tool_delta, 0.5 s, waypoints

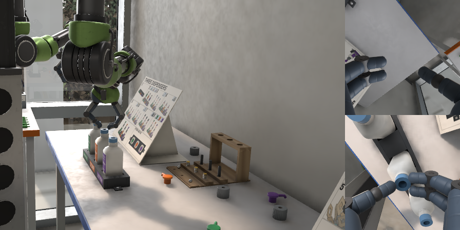R -207 320 1277, 0 100 0, 100 0 1, 18, tips 0 -18 130, 12 17 131, -12 17 131. L -406 222 1617, 0 100 0, -90 0 43, 45, tips 0 32 130, 12 -31 131, -12 -31 131. Base. Camera 464, 1 20 98, 100 -5 0

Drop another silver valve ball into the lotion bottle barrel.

R488540483500500523504t500498500i500502500m500502500 L500500500500500500499t500500500i500500499m500500499 B500500500
